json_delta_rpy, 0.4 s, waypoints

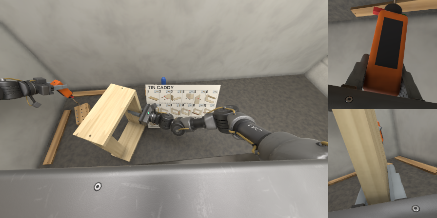R 478 173 183, 34 94 6, 94 -34 -1, 18. L 615 570 251, 71 -33 -62, 42 91 0, 42. Base. Camera 119 -1 764, 53 -2 -85, -3 -100 0

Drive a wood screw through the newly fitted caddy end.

{"right": {"position": {"x": -0.6, "y": -0.8, "z": -1.1}, "rotation": {"roll": 0.7, "pitch": 1.7, "yaw": 0.0}, "grip": 0.00}, "left": {"position": {"x": 0.4, "y": -0.7, "z": 14.2}, "grip": 0.29}, "base": {"forward": -0.1, "left": 0.0, "turn_left": 0.0}}
